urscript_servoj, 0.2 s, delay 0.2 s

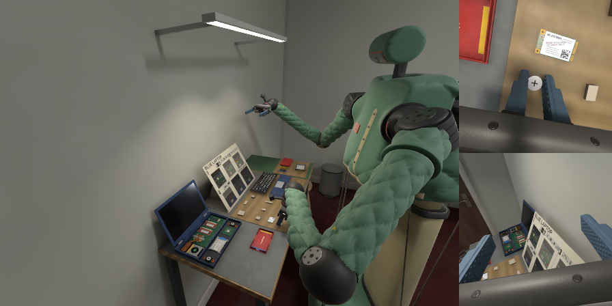R joints 0 49 26 124 -74 59 -34, 635 -442 474, 62 77 -14, 78 -63 2, 110. L joints 60 43 -102 131 -146 77 77, 492 70 27, 28 -10 -96, -33 -94 0, 18. Torso joints 798. Base. Camera 584 939 771, 15 -91 -38, -99 -14 -6
servoj([0.0033, 0.8592, 0.4457, 2.1582, -1.2859, 1.0225, -0.6017]) # right
rq_move(0) # right
servoj([1.0399, 0.7469, -1.7818, 2.2848, -2.5464, 1.3481, 1.3477]) # left
rq_move(212) # left
set_torso([0.798])
set_base([0.000, 0.000, 0.0000])

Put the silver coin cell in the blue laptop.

servoj([1.0560, 0.7526, -1.7646, 2.3069, -2.5173, 1.3689, 1.3436]) # left
rq_move(230) # left
set_base([0.000, 0.000, 0.0002])
